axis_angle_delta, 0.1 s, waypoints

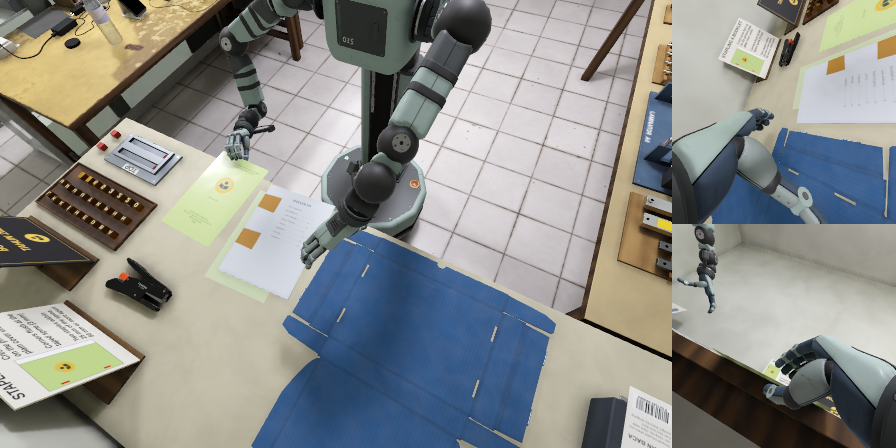R 468 -244 806, 76 56 -32, 39 -1 92, 26, tips 13 20 104, 18 59 106, 3 58 105, -10 59 102. L 651 202 957, -7 5 -100, -82 57 8, 81, tips 13 31 89, 18 -110 90, 3 -111 91, -11 -111 88. Base. Camera 901 390 1606, -39 -28 -87, -48 87 -6

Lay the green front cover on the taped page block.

right position: 1.4 1.0 -0.4; rotation: -0.76 0.63 -0.18 1.0; thumb: 0.0 0.0 0.0; index: 0.0 0.0 0.0; middle: 0.0 0.1 0.0; ring: 0.0 0.1 0.0
left position: 0.0 0.0 0.1; rotation: -0.15 -0.50 0.85 0.6; thumb: 0.0 0.0 0.0; index: 0.0 0.0 0.0; middle: 0.0 0.1 0.1; ring: 0.0 0.0 0.0
base: 0.0 0.0 0.0
